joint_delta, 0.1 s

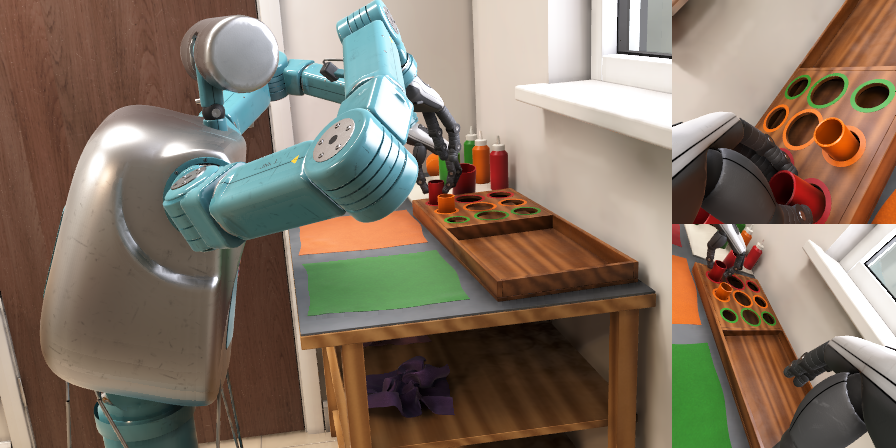R joints 137 58 -70 125 100 -87 42, 480 -180 218, 0 0 -100, 87 50 0, 96, tips 15 -12 123, 21 106 124, 4 106 125. L joints -29 130 51 106 93 -42 31, 635 219 71, 1 -1 -100, -91 42 -1, 26, tips 15 -25 124, 22 -66 125, 4 -67 125. Torso joints 70. Base. Camera 154 -1216 442, 17 95 -28, 98 -20 -9

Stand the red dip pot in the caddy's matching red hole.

L495500495502490508506485t501485496i499509498m500505498
